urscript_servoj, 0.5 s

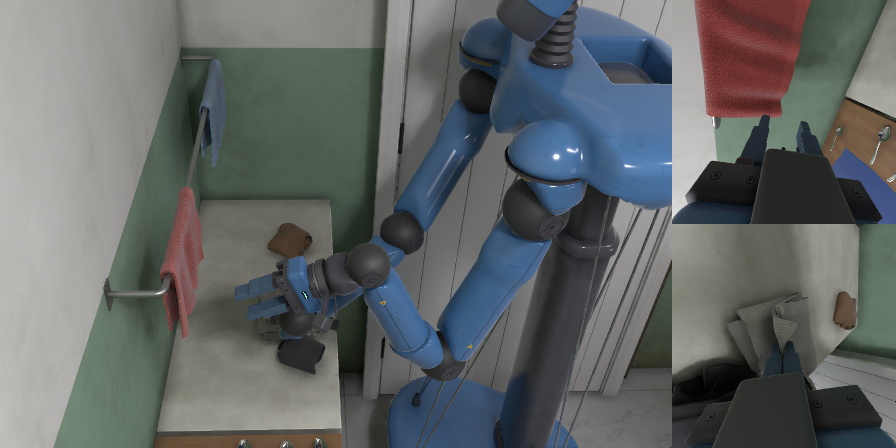R joints -42 37 52 -41 -112 32, 523 4 819, 12 -72 -69, 0 -69 72, 6. L joints 14 16 140 13 -88 -96, 578 285 1136, 93 0 -37, -37 0 -93, 40. Torso joints 621. Base. Camera 475 1187 2014, -4 -79 -62, -100 4 2
servoj([-0.7398, 0.6419, 0.9070, -0.7176, -1.9604, 0.5513]) # right
rq_move(238) # right
servoj([0.2371, 0.2752, 2.4393, 0.2228, -1.5384, -1.6673]) # left
rq_move(145) # left
set_torso([0.621])
set_base([0.000, 0.000, 0.0000])

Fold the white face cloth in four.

servoj([-0.7674, 0.7080, 0.7719, -0.7022, -1.9351, 0.6154]) # right
rq_move(184) # right
